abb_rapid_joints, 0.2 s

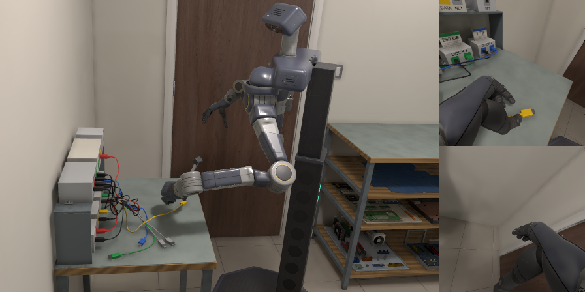R joints 27 5 -3 128 14 -98 -17, 390 -278 134, 0 0 -100, 100 0 0, 96, tips 15 -12 123, 21 106 124, 4 106 125, -13 107 122, -28 104 102. L joints -58 -46 86 86 99 -76 -32, 312 375 49, -5 -65 -76, -100 8 0, 12, tips 15 -28 124, 15 -66 126, 7 -44 74, -10 -40 67, -21 -39 60. Torso joints 661. Base. Camera -224 1760 834, 26 -90 -36, -95 -30 8
T_ROB_R: MoveAbsJ [26.8,5.3,-3.5,127.9,14.4,-98.2,-16.7], vmax, fine, tool0;
T_ROB_R: g_MoveTo 96.0;
T_ROB_R: Set_thumb [14.9,-12.0,123.1];
T_ROB_R: Set_index [21.1,105.7,124.2];
T_ROB_R: Set_middle [4.0,106.3,125.3];
T_ROB_R: Set_ring [-12.5,106.7,121.6];
T_ROB_R: Set_little [-28.2,104.4,102.2];
T_ROB_L: MoveAbsJ [-57.7,-45.8,85.7,86.3,98.9,-76.5,-32.2], vmax, fine, tool0;
T_ROB_L: g_MoveTo 12.2;
T_ROB_L: Set_thumb [15.4,-27.9,124.4];
T_ROB_L: Set_index [15.4,-66.3,125.8];
T_ROB_L: Set_middle [6.5,-43.9,74.1];
T_ROB_L: Set_ring [-9.9,-39.8,66.5];
T_ROB_L: Set_little [-21.0,-38.8,59.9];
Set_torso [660.8];
Set_base [0.0,0.0,0.0];

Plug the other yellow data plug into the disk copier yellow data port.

T_ROB_L: MoveAbsJ [-57.6,-45.8,85.6,86.2,98.8,-76.4,-32.2], vmax, fine, tool0;
T_ROB_L: g_MoveTo 12.3;
T_ROB_L: Set_thumb [15.4,-27.5,124.4];
T_ROB_L: Set_index [15.2,-66.9,125.7];
T_ROB_L: Set_middle [6.5,-44.0,74.2];
T_ROB_L: Set_ring [-9.9,-39.8,66.4];
T_ROB_L: Set_little [-20.8,-38.7,60.0];
